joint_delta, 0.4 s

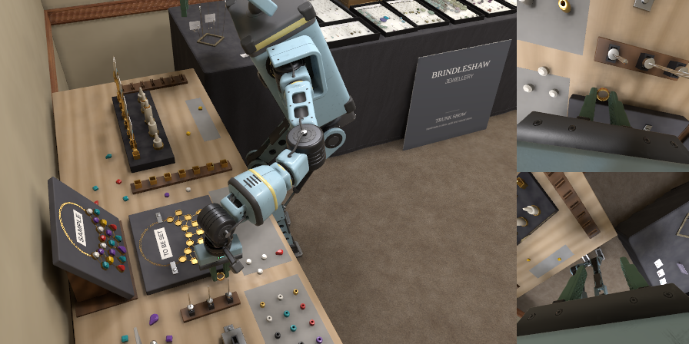R joints 157 69 -94 125 -59 107 -109, 346 -312 297, 1 0 -100, -18 -98 0, 61. L joints 102 87 -86 61 95 -79 73, 374 742 30, 0 0 -100, 99 16 0, 22. Torso joints 394. Base. Camera 432 1419 1033, -16 -71 -68, -98 21 2

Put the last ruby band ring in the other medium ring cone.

L554534573654446381547478 B500500500
